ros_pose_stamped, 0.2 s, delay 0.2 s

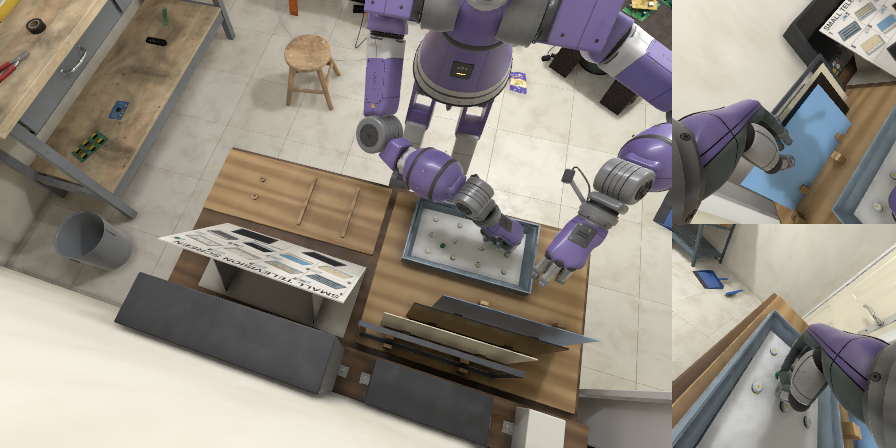R 405 212 872, 15 6 -99, -2 100 6, 0, tips 18 36 106, 19 52 107, 7 43 70, -10 41 62. L 523 264 1062, 34 1 -94, -86 41 -31, 15, tips 15 -32 125, 23 -62 125, 6 -61 125, -10 -40 66. Camera 836 -28 1853, -34 -18 -92, -31 95 -7
right_pose: {position: {x: 0.4046, y: 0.2120, z: 0.8722}, orientation: {x: -0.008, y: 0.997, z: 0.029, w: 0.078}}
right_gripper: {position: 0.0000}
right_thumb: {thumb_x: 0.0177, thumb_y: 0.0358, thumb_z: 0.1058}
right_index: {index_x: 0.0193, index_y: 0.0525, index_z: 0.1071}
right_middle: {middle_x: 0.0066, middle_y: 0.0433, middle_z: 0.0698}
right_ring: {ring_x: -0.0098, ring_y: 0.0411, ring_z: 0.0620}
left_pose: {position: {x: 0.5230, y: 0.2637, z: 1.0622}, orientation: {x: -0.534, y: 0.828, z: -0.089, w: 0.148}}
left_gripper: {position: 0.0145}
left_thumb: {thumb_x: 0.0149, thumb_y: -0.0320, thumb_z: 0.1246}
left_index: {index_x: 0.0235, index_y: -0.0616, index_z: 0.1249}
left_middle: {middle_x: 0.0062, middle_y: -0.0615, middle_z: 0.1252}
left_ring: {ring_x: -0.0100, ring_y: -0.0402, ring_z: 0.0664}

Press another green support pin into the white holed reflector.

right_pose: {position: {x: 0.4052, y: 0.2112, z: 0.8673}, orientation: {x: -0.008, y: 0.997, z: 0.028, w: 0.078}}
right_thumb: {thumb_x: 0.0187, thumb_y: 0.0458, thumb_z: 0.1009}
right_index: {index_x: 0.0211, index_y: 0.0434, index_z: 0.1023}
right_middle: {middle_x: 0.0066, middle_y: 0.0443, middle_z: 0.0679}
right_ring: {ring_x: -0.0098, ring_y: 0.0411, ring_z: 0.0610}
left_pose: {position: {x: 0.5232, y: 0.2636, z: 1.0622}, orientation: {x: -0.534, y: 0.828, z: -0.089, w: 0.148}}
left_gripper: {position: 0.0138}
left_thumb: {thumb_x: 0.0151, thumb_y: -0.0322, thumb_z: 0.1246}
left_index: {index_x: 0.0235, index_y: -0.0617, index_z: 0.1249}
left_middle: {middle_x: 0.0063, middle_y: -0.0606, middle_z: 0.1247}
left_ring: {ring_x: -0.0100, ring_y: -0.0402, ring_z: 0.0665}
